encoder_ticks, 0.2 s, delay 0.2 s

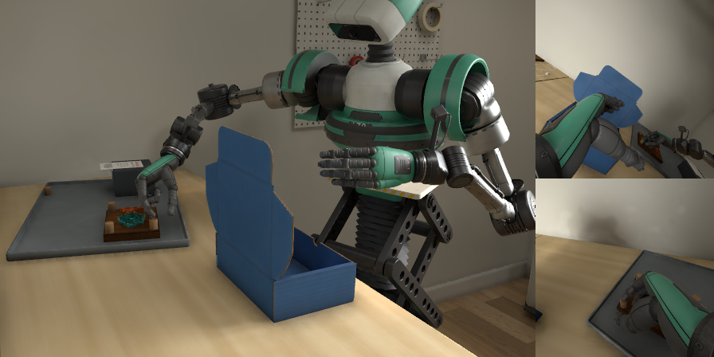R joints 59 72 -63 113 49 -42 86, 562 -229 63, 21 53 -82, 93 -37 0, 13, tips 15 27 124, 15 67 125, 7 43 71, -10 40 64, -21 39 57. L joints -13 22 15 143 80 -43 34, 406 124 211, 20 -97 -15, -96 -16 -22, 96, tips 15 12 123, 21 -106 124, 4 -106 125, -13 -107 122, -28 -104 102. Torso joints 232. Base. Camera 1221 654 430, -73 -63 -26, -66 75 1
2724,2865,1334,3339,2603,1566,3027,13,15,27,124,15,67,125,7,43,71,-10,40,64,-21,39,57,1903,2303,2214,3672,2964,1555,2438,96,15,12,123,21,-106,124,4,-106,125,-13,-107,122,-28,-104,102,232,0,0,2048

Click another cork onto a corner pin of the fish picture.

2698,2849,1324,3317,2571,1591,3038,14,15,27,124,15,67,125,6,44,73,-10,40,66,-21,39,58,1910,2305,2209,3667,2959,1555,2443,96,15,12,123,21,-106,124,4,-106,125,-13,-107,122,-28,-104,102,231,0,0,2048
